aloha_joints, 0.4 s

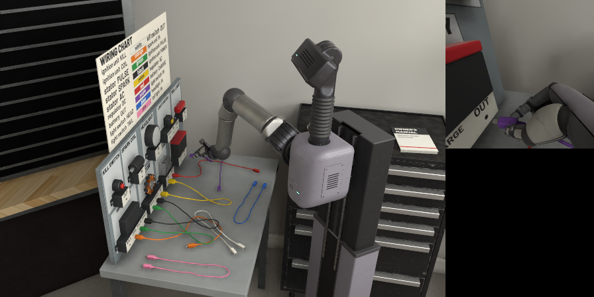R joints 141 66 -51 94 2 50 71, 216 -694 57, 67 -50 -56, -60 -80 0, 1, tips 9 30 105, 13 49 106, 5 38 52, -8 36 47. Torso joints 790. Base. Camera 836 1043 1122, -35 -80 -49, -91 40 -1
[2.454, 1.156, -0.899, 1.646, 0.042, 0.870, 1.239, 0.01, 0.009, 0.030, 0.105, 0.013, 0.049, 0.106, 0.005, 0.038, 0.052, -0.008, 0.036, 0.047, 0.790, 0.000, 0.000, 0.000]

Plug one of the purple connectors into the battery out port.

[2.447, 1.166, -0.880, 1.626, 0.050, 0.861, 1.222, 0.00, 0.013, 0.043, 0.101, 0.015, 0.036, 0.102, 0.005, 0.038, 0.052, -0.008, 0.035, 0.047, 0.790, 0.000, 0.000, 0.000]
